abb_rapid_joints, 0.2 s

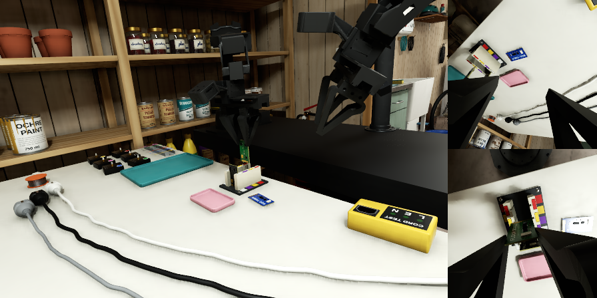R joints 58 39 61 1 82 51, 336 -22 105, -3 -1 -100, -12 99 0, 27. L joints 44 -9 125 17 33 -13, 321 176 164, 27 -48 -83, 72 67 -15, 46. Camera 680 455 248, -51 -82 -26, -83 54 -9
T_ROB_R: MoveAbsJ [58.0,38.6,60.7,1.1,81.8,51.1], vmax, fine, tool0;
T_ROB_R: g_MoveTo 27.0;
T_ROB_L: MoveAbsJ [43.6,-8.6,124.7,17.3,32.7,-13.0], vmax, fine, tool0;
T_ROB_L: g_MoveTo 46.2;

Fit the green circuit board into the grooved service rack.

T_ROB_R: MoveAbsJ [58.0,38.6,61.7,0.4,80.4,50.8], vmax, fine, tool0;
T_ROB_R: g_MoveTo 17.0;
